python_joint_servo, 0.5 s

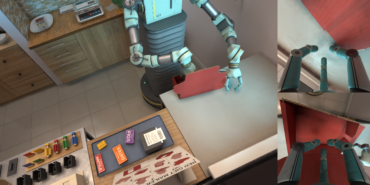R joints 60 16 -67 91 97 -105 30, 515 9 896, 7 27 -96, 36 89 27, 22, tips 0 -19 147, 16 9 146, -17 9 147. L joints 43 32 -46 74 65 -72 28, 653 251 808, 47 -16 -87, -82 27 -50, 37, tips 0 26 147, 23 -13 146, -23 -13 147. Torso joints 424. Base. Camera 1108 -426 1802, -57 6 -82, 32 93 -16
right.servo_j([1.046, 0.286, -1.169, 1.590, 1.685, -1.832, 0.532])
right.gripper.move(0.022)
right.move_thumb(0.000, -0.019, 0.147)
right.move_index(0.016, 0.009, 0.146)
right.move_middle(-0.017, 0.009, 0.147)
left.servo_j([0.755, 0.552, -0.796, 1.285, 1.134, -1.259, 0.495])
left.gripper.move(0.037)
left.move_thumb(0.000, 0.026, 0.147)
left.move_index(0.023, -0.013, 0.146)
left.move_middle(-0.023, -0.013, 0.147)
torso.move(0.424)
base.move(0.000, 0.000, 0.000)

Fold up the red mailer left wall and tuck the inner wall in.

right.servo_j([0.961, 0.238, -1.100, 1.497, 1.638, -1.721, 0.070])
right.gripper.move(0.024)
right.move_thumb(0.000, -0.020, 0.147)
right.move_index(0.017, 0.010, 0.147)
right.move_middle(-0.018, 0.010, 0.147)
left.servo_j([0.698, 0.591, -0.791, 1.386, 1.097, -1.277, 0.594])
left.gripper.move(0.036)
left.move_thumb(0.000, 0.027, 0.147)
left.move_middle(-0.024, -0.013, 0.147)
